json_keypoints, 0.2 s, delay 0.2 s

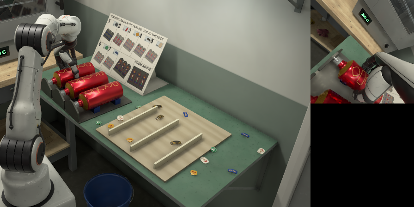R 486 541 72, 25 -18 -95, -7 98 -20, 76, tips 22 17 177, 30 114 178, 6 114 178, -18 111 173, -39 111 155. Base. Camera -172 -921 949, 53 65 -55, 80 -60 7
{"arm": {"points": [456.3, 562.6, 186.4, 489.5, 494.5, 81.6, 482.6, 588.3, 62.4], "thumb": [21.5, 17.0, 176.7], "index": [29.9, 114.4, 177.9], "middle": [6.0, 114.3, 178.3], "ring": [-18.1, 111.3, 172.7], "little": [-38.7, 111.0, 155.4]}, "base": [0.0, 0.0, 0.000]}

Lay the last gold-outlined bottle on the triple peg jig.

{"arm": {"points": [456.9, 562.6, 187.4, 490.2, 492.4, 83.1, 483.1, 590.4, 63.1], "thumb": [21.7, 14.6, 177.0], "index": [30.1, 117.3, 178.1], "middle": [6.0, 117.1, 178.7], "ring": [-18.1, 113.9, 172.7], "little": [-38.7, 114.1, 155.4]}}
